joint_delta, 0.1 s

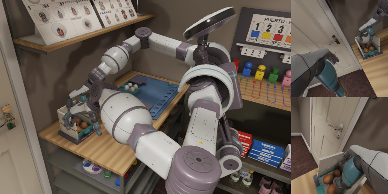R joints 122 20 -112 96 58 -41 76, 768 153 170, -3 21 -98, 92 39 6, 29, tips 22 24 153, 22 92 154, 9 54 93. L joints 82 94 -52 133 70 -65 45, 548 417 304, 1 0 -100, -100 -1 -1, 119, tips 22 14 152, 30 -130 154, 6 -130 154. Torso joints 472. Base. Camera 93 1073 931, 23 -83 -51, -95 -29 5

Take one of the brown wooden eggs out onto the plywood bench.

R498501500500496500501501t500499500i500500500m500500500 L500500500500500500500500 B500500500
